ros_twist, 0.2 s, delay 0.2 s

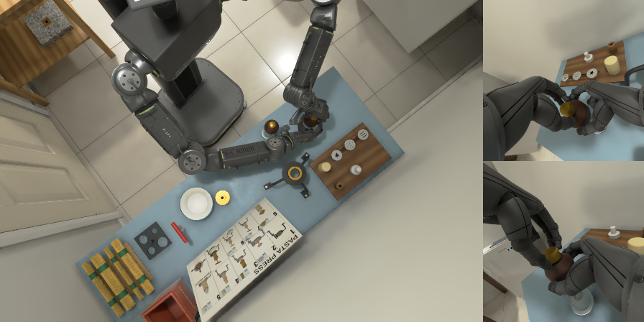R 560 139 123, -32 85 -42, 94 35 0, 46, tips 14 10 104, 21 69 105, 5 69 105, -8 37 47, -19 35 42. L 560 138 165, 0 0 -100, -86 -51 0, 29, tips 12 -19 105, 20 -60 105, 6 -60 105, -9 -34 55, -18 -33 49. Base. Camera 525 -231 1255, -5 7 -100, 75 66 0

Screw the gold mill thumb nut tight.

right_twist: {linear: {x: 0.000, y: 0.000, z: 0.000}, angular: {x: 0.00, y: 0.00, z: 0.00}}
right_gripper: {position: 0.030}
right_thumb: {thumb_x: 0.005, thumb_y: 0.059, thumb_z: -0.020}
right_index: {index_x: -0.001, index_y: -0.031, index_z: -0.005}
right_middle: {middle_x: 0.001, middle_y: -0.031, middle_z: -0.005}
right_ring: {ring_x: 0.000, ring_y: 0.000, ring_z: 0.000}
right_little: {little_x: 0.000, little_y: 0.000, little_z: 0.000}
left_twist: {linear: {x: 0.001, y: -0.002, z: 0.002}, angular: {x: -0.01, y: 0.00, z: -0.04}}
left_gripper: {position: 0.019}
left_thumb: {thumb_x: 0.000, thumb_y: -0.030, thumb_z: 0.000}
left_index: {index_x: 0.000, index_y: 0.018, index_z: 0.000}
left_middle: {middle_x: 0.000, middle_y: 0.024, middle_z: 0.000}
left_ring: {ring_x: 0.000, ring_y: 0.000, ring_z: 0.000}
left_little: {little_x: 0.005, little_y: 0.006, little_z: 0.008}
cmd_vel: {linear: {x: 0.000, y: 0.000}, angular: {z: 0.00}}
